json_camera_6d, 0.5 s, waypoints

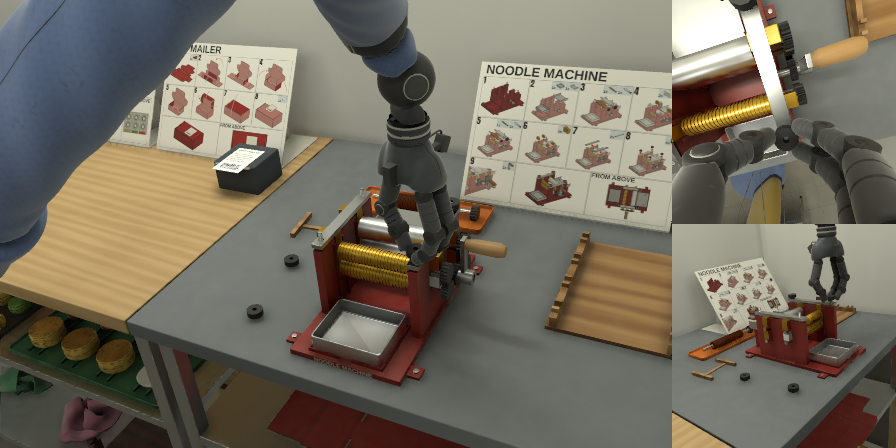R 120 31 1025, 10 84 53, 66 33 -67, 17, tips 0 -21 176, 15 18 177, -15 20 178. Base. Camera 760, -11 -85 -52
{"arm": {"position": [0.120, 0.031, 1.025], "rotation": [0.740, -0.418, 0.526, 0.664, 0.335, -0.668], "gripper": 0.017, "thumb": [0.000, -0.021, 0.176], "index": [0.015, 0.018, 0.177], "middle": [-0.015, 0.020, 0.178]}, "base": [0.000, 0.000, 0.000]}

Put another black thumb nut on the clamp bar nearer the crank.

{"arm": {"position": [0.123, 0.031, 1.025], "rotation": [0.963, 0.048, -0.267, -0.250, 0.537, -0.806], "gripper": 0.002, "thumb": [0.000, -0.010, 0.172], "index": [0.015, 0.011, 0.175], "middle": [-0.015, 0.010, 0.175]}, "base": [0.000, 0.000, 0.000]}
